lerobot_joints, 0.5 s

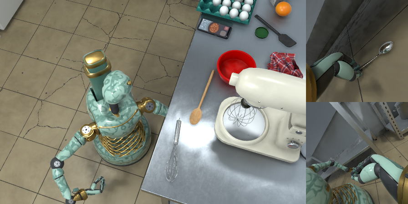R joints 93 73 61 77 -4 -88 -15, 310 -221 410, -65 76 -5, 74 62 -26, 0, tips 11 34 104, 18 40 105, 3 41 105. L joints 48 48 50 75 17 52 -26, 264 381 21, -10 4 -99, -52 -85 2, 0, tips 13 -37 103, 18 -45 104, 4 -45 104. Torso joints 89. Camera 866 -111 2273, -41 17 -90, 45 89 -3
{"right_j1.pos": 92.9, "right_j2.pos": 73.2, "right_j3.pos": 61.1, "right_j4.pos": 76.7, "right_j5.pos": -4.0, "right_j6.pos": -87.6, "right_j7.pos": -15.1, "right_grip.pos": 0, "right_thumb_x.pos": 11.4, "right_thumb_y.pos": 33.7, "right_thumb_z.pos": 103.9, "right_index_x.pos": 18.3, "right_index_y.pos": 40.2, "right_index_z.pos": 104.8, "right_middle_x.pos": 3.2, "right_middle_y.pos": 41.0, "right_middle_z.pos": 104.6, "left_j1.pos": 48.0, "left_j2.pos": 47.5, "left_j3.pos": 49.5, "left_j4.pos": 75.0, "left_j5.pos": 17.1, "left_j6.pos": 51.6, "left_j7.pos": -26.4, "left_grip.pos": 0, "left_thumb_x.pos": 12.7, "left_thumb_y.pos": -37.5, "left_thumb_z.pos": 102.6, "left_index_x.pos": 18.0, "left_index_y.pos": -44.7, "left_index_z.pos": 104.5, "left_middle_x.pos": 3.8, "left_middle_y.pos": -45.0, "left_middle_z.pos": 104.0, "t1.pos": 89.4}

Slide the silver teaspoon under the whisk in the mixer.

{"right_j1.pos": 93.1, "right_j2.pos": 73.3, "right_j3.pos": 61.2, "right_j4.pos": 76.8, "right_j5.pos": -4.1, "right_j6.pos": -87.6, "right_j7.pos": -14.8, "right_grip.pos": 0, "right_thumb_x.pos": 11.6, "right_thumb_y.pos": 36.8, "right_thumb_z.pos": 102.9, "right_index_x.pos": 18.7, "right_index_y.pos": 41.4, "right_index_z.pos": 104.9, "right_middle_x.pos": 3.3, "right_middle_y.pos": 40.6, "right_middle_z.pos": 104.4, "left_j1.pos": 47.5, "left_j2.pos": 49.2, "left_j3.pos": 51.9, "left_j4.pos": 78.0, "left_j5.pos": 15.5, "left_j6.pos": 55.0, "left_j7.pos": -27.3, "left_grip.pos": 0, "left_thumb_x.pos": 13.6, "left_thumb_y.pos": -40.7, "left_thumb_z.pos": 102.3, "left_index_x.pos": 17.0, "left_index_y.pos": -40.9, "left_index_z.pos": 103.8, "left_middle_x.pos": 3.8, "left_middle_y.pos": -42.9, "left_middle_z.pos": 104.1, "t1.pos": 88.3}
